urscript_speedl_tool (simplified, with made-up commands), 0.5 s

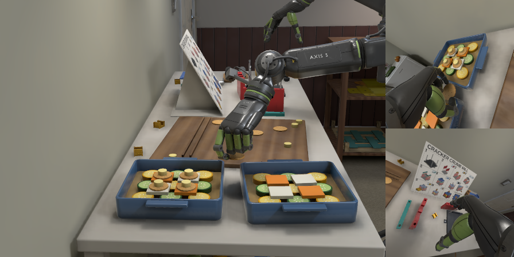R 302 250 1715, 0 100 0, -89 0 47, 96, tips 15 -12 123, 21 106 124, 4 106 125, -13 107 122, -28 104 102. L 85 421 1061, -1 100 -1, 71 1 71, 23, tips 17 -20 107, 17 -72 107, 6 -45 63, -11 -42 56, -22 -42 51. Base. Camera 1367, -1 31 95, 100 2 0

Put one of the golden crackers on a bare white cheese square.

right: speedl(in_tool([0.000, -0.001, 0.000, 0.00, 0.00, 0.00]), a=5)
right: rq_move(0)
right: set_thumb([0.000, 0.000, 0.000])
right: set_index([0.000, 0.000, 0.000])
right: set_middle([0.000, 0.000, 0.000])
right: set_ring([0.000, 0.000, 0.000])
right: set_little([0.000, 0.000, 0.000])
left: speedl(in_tool([-0.221, -0.030, 0.006, 0.00, 0.01, 0.04]), a=5)
left: rq_move(233)
left: set_thumb([0.000, 0.000, 0.000])
left: set_index([0.000, 0.000, 0.000])
left: set_middle([0.000, 0.000, 0.000])
left: set_ring([0.000, 0.000, 0.000])
left: set_little([0.000, 0.000, 0.000])
set_base([0.000, 0.000, 0.000])
